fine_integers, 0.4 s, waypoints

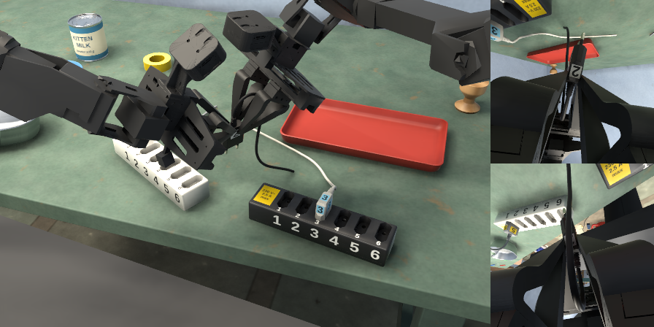R 373 -28 935, -40 45 -80, -52 -83 -20, 13. L 354 -18 940, 78 -33 -54, 51 83 23, 13. Camera -147 -268 1322, 71 32 -62, 39 -92 -2
37266,-2810,93489,-26043,6511,7467,1292,35410,-1828,94004,7107,20155,-750,1283

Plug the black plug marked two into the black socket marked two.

37256,-2806,93460,-26035,6505,7469,291,35418,-1856,94030,7100,20157,-755,2884
